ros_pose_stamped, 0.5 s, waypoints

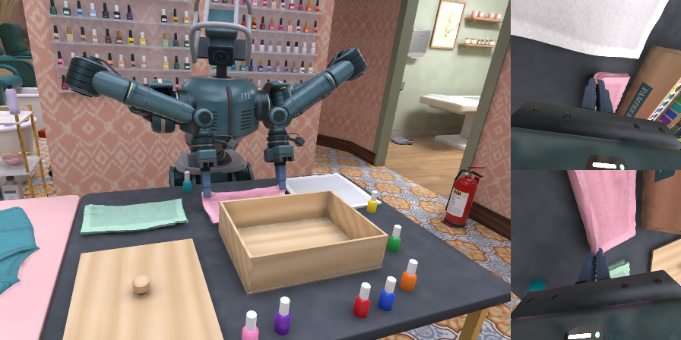R 376 -125 46, 34 0 -94, 94 0 34, 4. L 377 105 48, 35 0 -94, 94 0 35, 4. Base. Camera 1228 -307 457, -87 33 -36, 33 94 6
right_pose: {position: {x: 0.3758, y: -0.1255, z: 0.0463}, orientation: {x: 0.697, y: 0.696, z: 0.125, w: 0.123}}
right_gripper: {position: 0.0040}
left_pose: {position: {x: 0.3773, y: 0.1047, z: 0.0476}, orientation: {x: 0.696, y: 0.696, z: 0.129, w: 0.125}}
left_gripper: {position: 0.0039}
base: {forward: 0.0000, left: 0.0000, turn_left: 0.000}

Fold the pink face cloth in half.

right_pose: {position: {x: 0.3583, y: -0.1254, z: 0.0268}, orientation: {x: 0.696, y: 0.696, z: 0.125, w: 0.123}}
right_gripper: {position: 0.0000}
left_pose: {position: {x: 0.3596, y: 0.1047, z: 0.0279}, orientation: {x: 0.695, y: 0.696, z: 0.128, w: 0.125}}
left_gripper: {position: 0.0000}
base: {forward: 0.0002, left: -0.0003, turn_left: 0.001}
